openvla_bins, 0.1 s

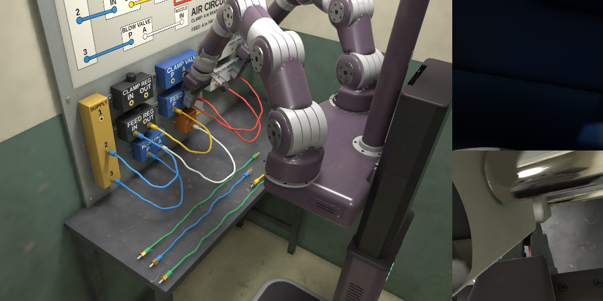R 37 -296 1544, -47 66 58, 55 -30 78, 13. L -123 -165 1352, -34 61 71, 57 -47 68, 13. Base. Camera 1693, 3 -81 -59

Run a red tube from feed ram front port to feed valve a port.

128 128 128 128 128 128 0 128 128 128 128 128 128 1 128 128 128
